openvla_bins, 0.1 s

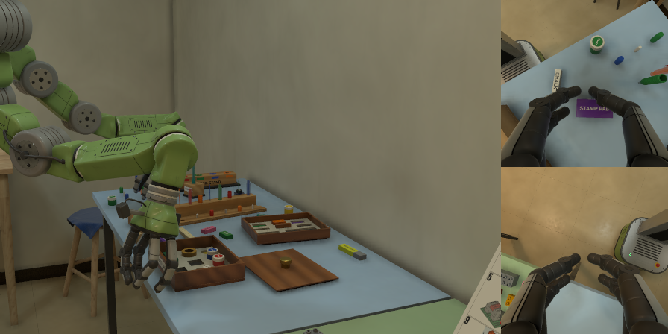R -205 211 1102, -24 97 -4, -71 -15 68, 10, tips 18 -13 147, 18 13 147, -18 29 147, -18 -31 147. L -365 81 1994, -42 87 27, 18 -21 96, 10, tips 18 13 147, 18 -13 147, -18 -31 147, -18 74 147. Base. Camera 572, 1 -98 -21

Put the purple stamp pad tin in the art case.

128 128 128 128 128 128 20 128 128 128 128 128 128 128 128 128 128 128 128 128 135 129 128 128 128 20 128 128 128 128 128 128 128 128 128 128 128 128 128 128 128
